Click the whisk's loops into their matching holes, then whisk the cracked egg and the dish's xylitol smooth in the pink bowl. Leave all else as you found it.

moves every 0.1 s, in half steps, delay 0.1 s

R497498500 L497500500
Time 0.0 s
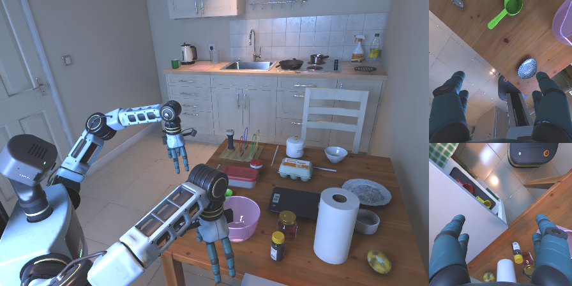C527 R491642367500600500464500593112t519434631i519566631m481566631r481434631e436607317 L454642485500600500536500407112t519566631i519434631m481434631r481566631e379603495

R497496500 L497496500
R497490500e503492502 L497490500e503492500
R497480500e502482501 L497480500e503482500
R498468499e502468501 L497468500e503470500
R498458499e502458501 L497458500e503458500
R497446500e502448504 L497446500e504450498
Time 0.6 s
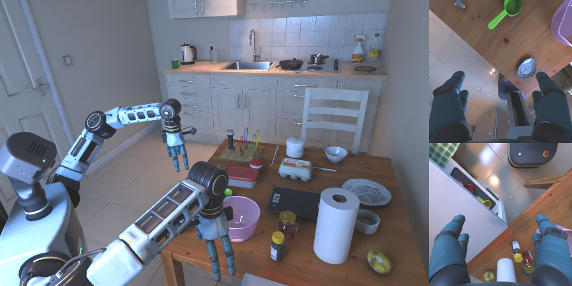C527 R491638366500600500464500593112t519434631i519566631m481566631r481434631e436603317 L454638485500600500536500407112t519566631i519434631m481434631r481566631e379599495

R497436500e501442506 L498436499e504444495
R497428500e501440508 L498430499e505442494
R497432500e501440506 L498432499e504442495
R497436500e502442504 L497438500e504442498
R497442500e503442502 L497440500e503444500
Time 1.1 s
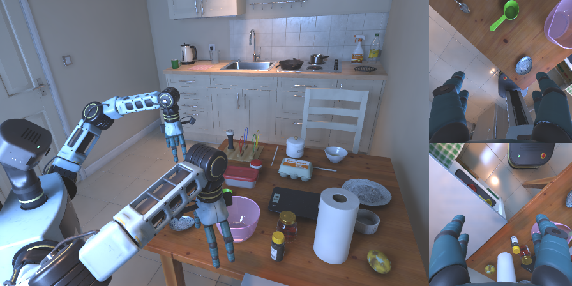C527 R491627367500600500464500593112t519434631i519566631m481566631r481434631e436592317 L454627485500600500536500407112t519566631i519434631m481434631r481566631e380588495

R497442500e503442502 L497442500e503444500
R497440500e502442504 L497440500e503444500
R498440499e502442504 L497442500e503444500
R498440499e502442504 L497440500e504444498
R497442500e502442504 L497442500e503444500
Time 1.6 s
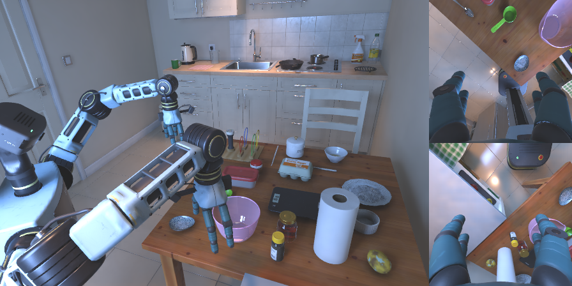C527 R491614366500600500464500593112t519434631i519566631m481566631r481434631e436580317 L454614485500600500536500407112t519566631i519434631m481434631r481566631e380577495

R497444500e503442502 L497444500e503444500
R497442500e503442502 L497442500e503442500
R497438500e503440502 L497440500e504442498
R497440500e503440502 L497440500e504442498
R497438500e502440504 L497440500e504442498
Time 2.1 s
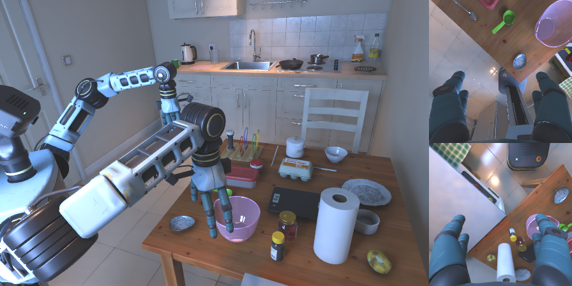C527 R491604367500600500464500593112t519434631i519566631m481566631r481434631e436569317 L454604485500600500536500407112t519566631i519434631m481434631r481566631e380565495

R497438500e502442504 L497440500e504442498
R497442500e503442502 L497442500e503444500
R497440500e502442504 L498440499e504442498
R497442500e503442502 L498440499e504442498
R497438500e502440504 L497438500e504442498
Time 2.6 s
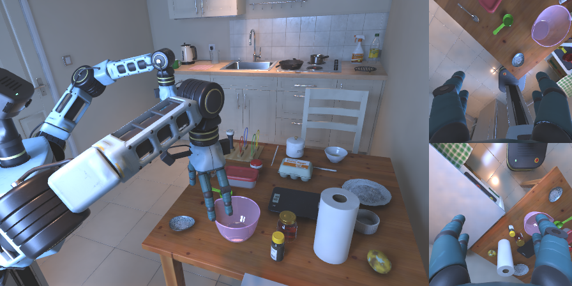C527 R491592367500600500464500593112t519434631i519566631m481566631r481434631e436558317 L454592485500600500536500407112t519566631i519434631m481434631r481566631e380554495

R497440500e502440504 L496440499e503442500
R497438500e502440504 L496440499e503442500
R497438500e502440504 L497440500e503442500
R497440500e503440502 L497440500e504442498
R497444500e502442501 L497444500e503442500
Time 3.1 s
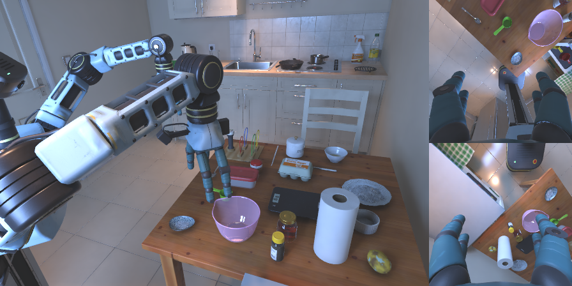C527 R491580367500600500464500593112t519434631i519566631m481566631r481434631e436546317 L454580485500600500536500407112t519566631i519434631m481434631r481566631e380542495

R497452500e502446497 L497452500e502444501
R497462498e501456498 L497462500e500456503
R497474498e503470500 L497474500e502470501
hold
hold
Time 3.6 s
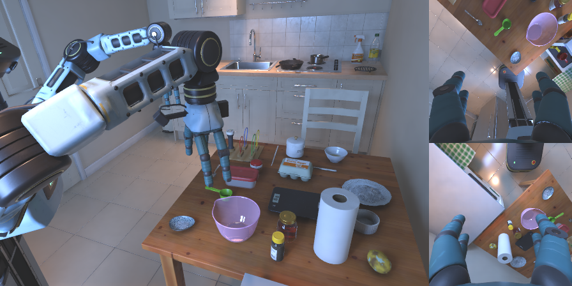C527 R491573366500600500464500593112t519434631i519566631m481566631r481434631e436538316 L454574485500600500536500407112t519566631i519434631m481434631r481566631e379534495

hold
hold
L496498499 B500501499
B501506497
R496498502 B502515494
B503524490
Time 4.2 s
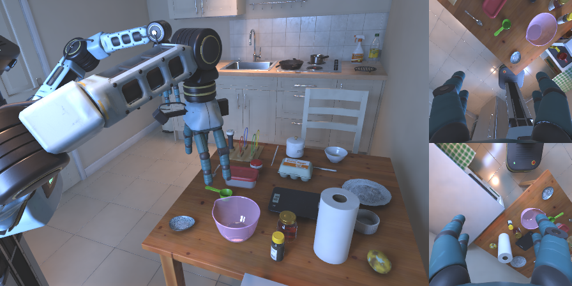C527 R490573367500600501465499593112t519434631i519566631m481566631r481434631e435538318 L454573485500600501535501406112t519566631i519434631m481434631r481566631e379534498

B503532486
B504540482
B506548479
B507554476
B507559473
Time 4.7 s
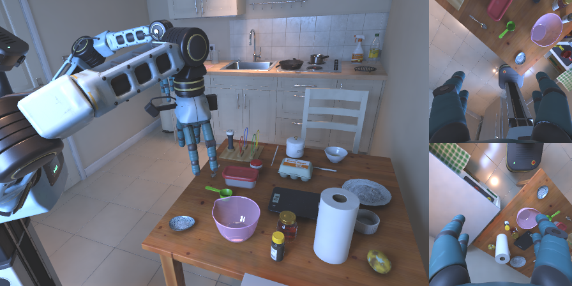C527 R483573380500600500471500596112t519434631i519566631m481566631r481434631e424538335 L455573500500600500529500404112t519566631i519434631m481434631r481566631e381534517

B508563471
B509566470
B509568470
B509570469
B509570469
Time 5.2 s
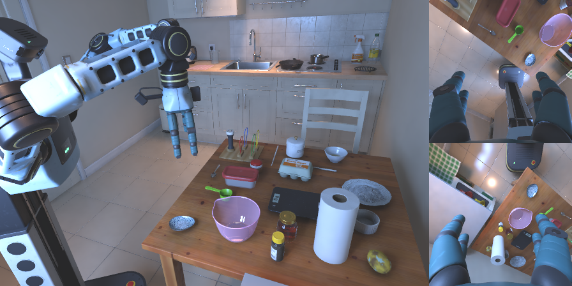C527 R473573400500600500481500598112t519434631i519566631m481566631r481434631e410538361 L458573522500600500519500402112t519566631i519434631m481434631r481566631e387534547

B509568470
B508565471
B508561472
B507556475
B506550478
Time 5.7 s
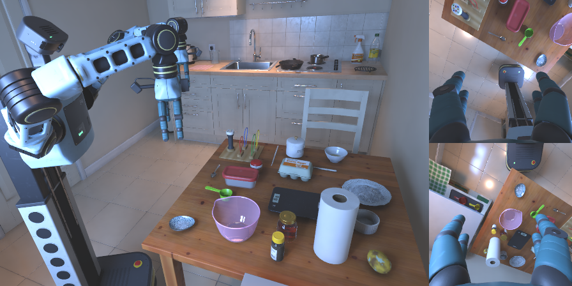C527 R466573420500600500492500600112t519434631i519566631m481566631r481434631e399538387 L464573544500600500508500400112t519566631i519434631m481434631r481566631e395534575

B505544480
B504536483
B503528487
B502520492
B501511496
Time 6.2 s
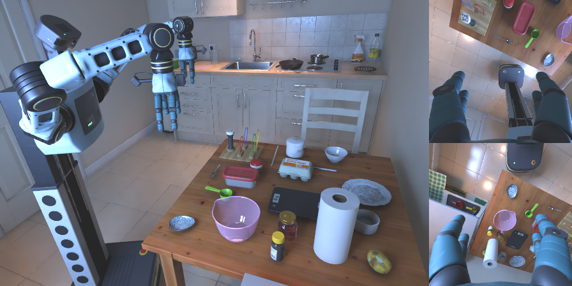C527 R463573431500600500497500600112t519434631i519566631m481566631r481434631e394538402 L467573555500600500503500400112t519566631i519434631m481434631r481566631e401534589

B502505498
B505506498
B510513497
B515521495
B521528494
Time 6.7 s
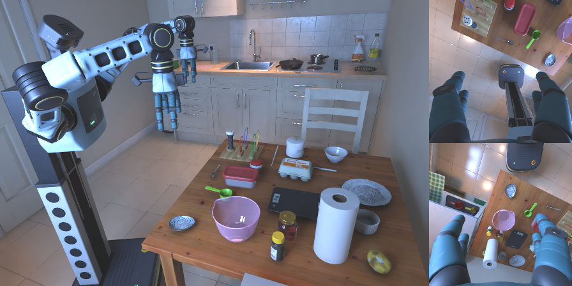C527 R465573434500600501498499600112t519434631i519566631m481566631r481434631e397538407 L471573557500600501502501400112t519566631i519434631m481434631r481566631e405534594

B526534492
B530540491
B534546489
B537550488
B540553487
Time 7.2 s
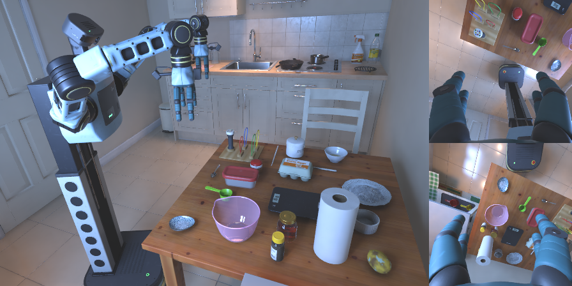C527 R479573452500600500502500600112t519434631i519566631m481566631r481434631e409538427 L489573575500600500498500400112t519566631i519434631m481434631r481566631e424534614

B542556487
B544558487
B544558487
B544558487
B543557487
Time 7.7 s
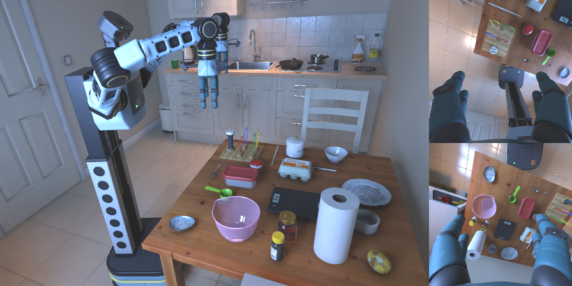C527 R498573476500600500506500600112t519434631i519566631m481566631r481434631e427538454 L515573599500600500493500400112t519566631i519434631m481434631r481566631e451534640

B542555487
B539552488
B536548489
B532543490
B529538491
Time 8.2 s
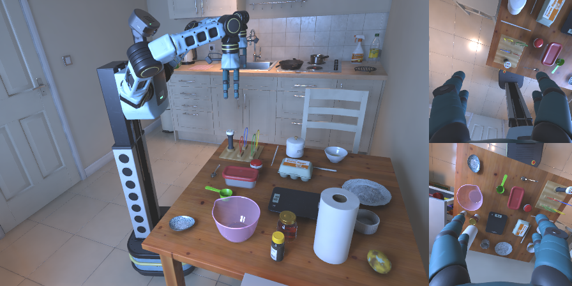C527 R517573497500600500511500599112t519434631i519566631m481566631r481434631e444538477 L538573618500600500489500401112t519566631i519434631m481434631r481566631e476534662

B524532492
B519526494
L495498496 B513518496
B508511498
hold
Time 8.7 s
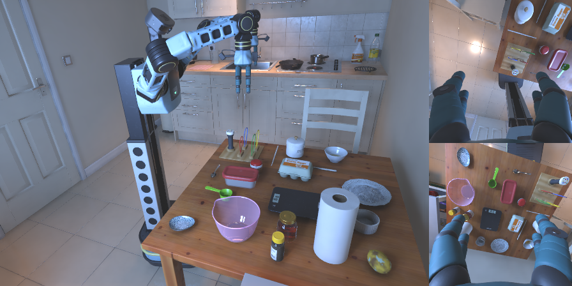C527 R525573506500600500513500599112t519434631i519566631m481566631r481434631e452538487 L549573627500600500487500401112t519566631i519434631m481434631r481566631e488533672

hold
hold
hold
hold
hold
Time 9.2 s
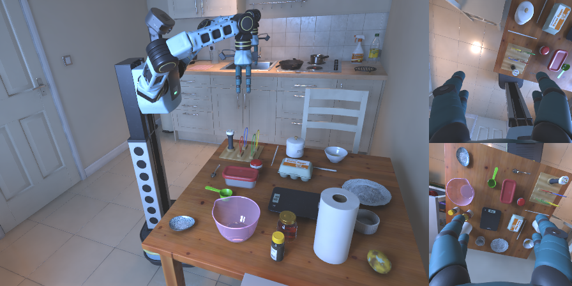C527 R525573505500600500513500599112t519434631i519566631m481566631r481434631e453538487 L549573626500600500487500401112t519566631i519434631m481434631r481566631e488534671

hold
hold
hold
hold
hold
